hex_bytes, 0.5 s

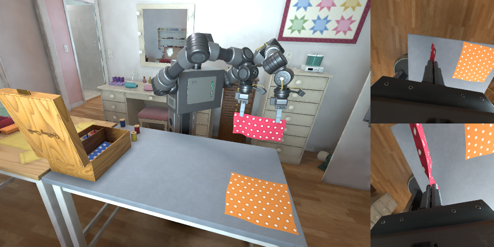R 309 350 894, 2 100 -1, -37 0 -93, 2. L 471 351 830, 10 99 -4, -37 0 -93, 2. Base. Camera 590, 1 42 91, 100 -3 0

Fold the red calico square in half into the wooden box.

7A575974C7FF8128A5FFF7AF7BF73F7E68AC8A1FFF800800800
